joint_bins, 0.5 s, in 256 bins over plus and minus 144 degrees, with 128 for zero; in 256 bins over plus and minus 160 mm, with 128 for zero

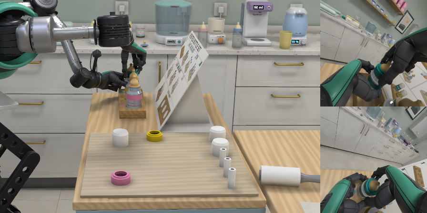R joints 98 35 -100 96 66 -55 48, 560 -44 113, 0 -1 -100, 92 38 -1, 57, tips 15 10 125, 24 83 125, 6 83 125, -10 40 66, -22 39 59. L joints 101 0 -134 96 -157 85 32, 558 -42 66, 80 -48 -36, -51 -86 -1, 49, tips 16 -15 124, 24 -80 125, 6 -79 125, -10 -43 56, -22 -42 51. Torso joints 313. Base. Camera -542 -1703 642, 57 76 -32, 80 -59 2

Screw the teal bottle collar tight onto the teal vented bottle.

120 126 139 112 161 124 60 153 128 128 128 128 128 128 128 128 128 128 128 128 128 128 128 128 128 128 128 128 128 128 91 127 129 128 128 128 128 128 128 128 128 128 128 128 128 128 128 128 128 128
